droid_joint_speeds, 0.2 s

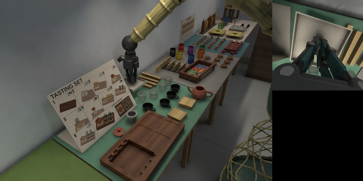R joints 127 3 4 81 -8 -46 38, 879 -218 839, 1 0 -100, -53 -85 0, 8. Torso joints 551. Camera 679 811 1460, 14 -82 -56, -99 -14 -4

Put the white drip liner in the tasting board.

[0.42, 0.02, 0.05, 0.33, -0.05, -0.10, 0.09, 0.95, -0.003]
